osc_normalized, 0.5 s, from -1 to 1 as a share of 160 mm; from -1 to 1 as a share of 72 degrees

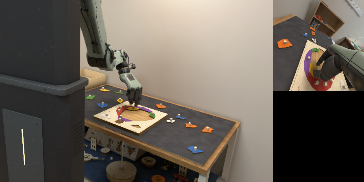R 596 -17 60, -1 -2 -100, -50 -87 2, 8, tips 20 37 149, 21 75 150, 8 54 79, -13 50 72. Base. Camera -655 -477 579, 89 32 -32, 36 -93 8

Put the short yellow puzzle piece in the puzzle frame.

[0.205, 0.271, 0.136, 0.011, 0.004, 0.235, 0.87, 0.000, 0.000, 0.000, -0.006, 0.005, 0.000, 0.000, -0.014, 0.038, 0.000, -0.007, 0.027, 0.000, 0.000, 0.000]
